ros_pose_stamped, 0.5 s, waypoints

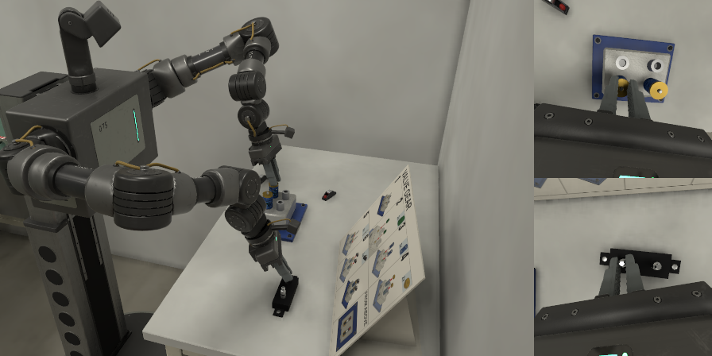R 626 -121 49, 43 15 -89, 31 -95 0, 10. L 504 185 122, 31 -4 -95, -12 -99 0, 16. Base. Camera 848 -981 830, -26 83 -50, 95 30 0
right_pose: {position: {x: 0.6261, y: -0.1207, z: 0.0492}, orientation: {x: -0.960, y: -0.154, z: -0.231, w: 0.039}}
right_gripper: {position: 0.0104}
left_pose: {position: {x: 0.5045, y: 0.1845, z: 0.1222}, orientation: {x: 0.985, y: -0.062, z: 0.159, w: 0.010}}
left_gripper: {position: 0.0155}
base: {forward: 0.0000, left: 0.0000, turn_left: 0.000}

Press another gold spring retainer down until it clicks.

right_pose: {position: {x: 0.6172, y: -0.0921, z: 0.0992}, orientation: {x: -0.959, y: -0.158, z: -0.230, w: 0.039}}
right_gripper: {position: 0.0000}
left_pose: {position: {x: 0.5271, y: 0.2126, z: 0.1422}, orientation: {x: 0.968, y: -0.207, z: 0.141, w: 0.028}}
left_gripper: {position: 0.0161}
base: {forward: 0.0000, left: 0.0000, turn_left: 0.001}
